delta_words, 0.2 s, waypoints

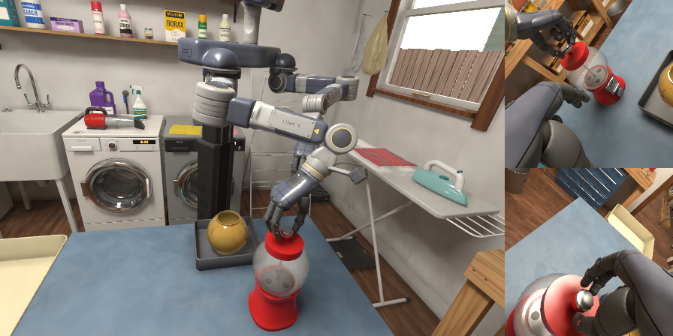R 114 376 473, 3 100 -3, -94 2 -35, 33, tips 15 23 125, 24 73 125, 6 69 125, -10 42 57, -22 41 52. L 175 358 725, -1 100 0, 24 0 97, 96, tips 15 13 123, 24 -106 124, 6 -106 125, -10 -40 66, -21 -39 60. Base. Camera 1468, 4 43 90, 100 -9 0

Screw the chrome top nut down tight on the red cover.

R left 1 near 3 ccw 26 tipleft 1 open 4t501498500i499500500m500504500r500500505l501497505 L left 1 away 1 tipaway 0t500500500i500500500m500499500r500500500l499500499 B500500500
